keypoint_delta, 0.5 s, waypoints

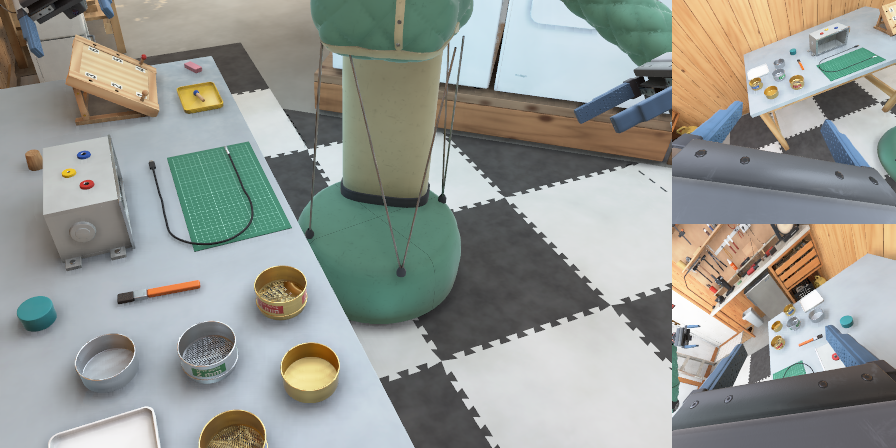R -396 348 873, 40 32 -86, -88 38 -27, 110. L 326 376 654, -88 44 -18, 3 43 90, 110. Camera 1426, 0 64 77, 100 1 0

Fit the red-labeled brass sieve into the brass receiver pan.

R500499501 L474506503500503496507509492
